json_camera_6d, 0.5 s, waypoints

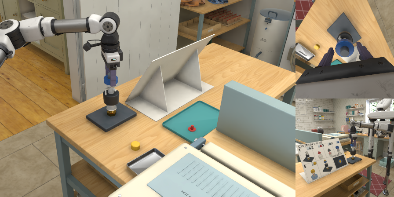R -144 -79 1326, -4 84 54, -31 -52 79, 72. Base. Camera 845, 4 -84 -54
{"arm": {"position": [-0.144, -0.079, 1.326], "rotation": [-0.949, 0.134, -0.286, -0.313, -0.523, 0.793], "gripper": 0.072}, "base": [0.000, 0.000, 0.000]}

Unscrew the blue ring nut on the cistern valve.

{"arm": {"position": [-0.144, -0.080, 1.326], "rotation": [-0.915, 0.183, -0.361, -0.402, -0.507, 0.762], "gripper": 0.042}, "base": [0.000, 0.000, 0.000]}
